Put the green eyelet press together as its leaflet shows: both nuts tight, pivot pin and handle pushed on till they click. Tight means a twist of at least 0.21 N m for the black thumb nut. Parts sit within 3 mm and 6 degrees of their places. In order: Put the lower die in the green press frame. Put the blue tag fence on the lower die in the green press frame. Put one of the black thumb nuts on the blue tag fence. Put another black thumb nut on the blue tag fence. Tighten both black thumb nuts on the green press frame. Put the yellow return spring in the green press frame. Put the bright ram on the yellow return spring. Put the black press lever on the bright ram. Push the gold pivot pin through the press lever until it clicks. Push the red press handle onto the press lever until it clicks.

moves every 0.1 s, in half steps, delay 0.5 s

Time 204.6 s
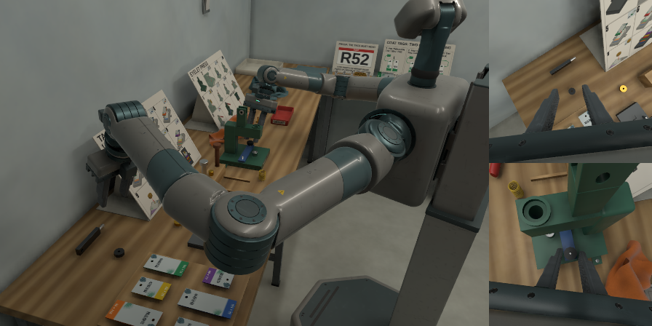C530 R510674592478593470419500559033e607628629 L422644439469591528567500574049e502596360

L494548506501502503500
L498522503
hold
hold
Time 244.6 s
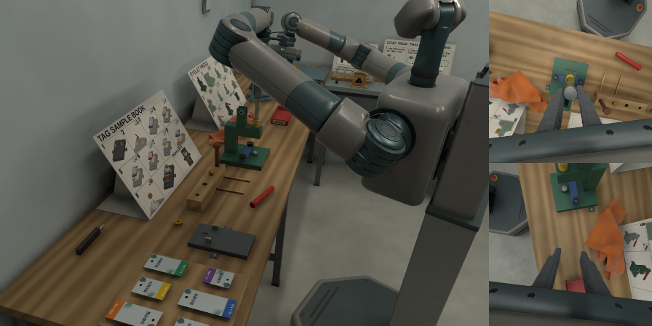C530 R537633629485597479418500557040e626599639 L514622575500600499506499400027e493555493

hold
L500508496
L500522496
L500542496e494520506
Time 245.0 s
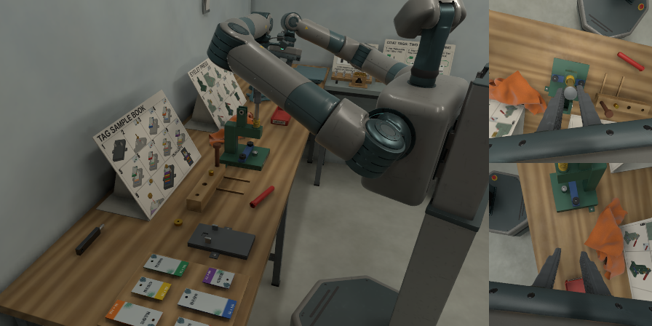C530 R537633629485597479418500557040e626599639 L514625575500600499506499400027e493557493

L502556497
R500498496 L502566497
L502566497
L499556497
L500540496
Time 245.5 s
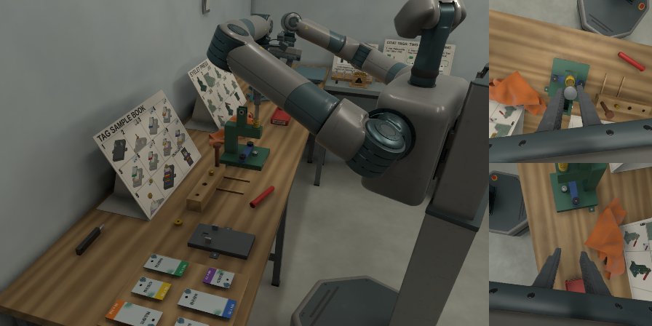C530 R537633629485597479418500557040e626599639 L514628575500600499506499400027e492558493

L499524497
L502512497500500500515
hold
hold
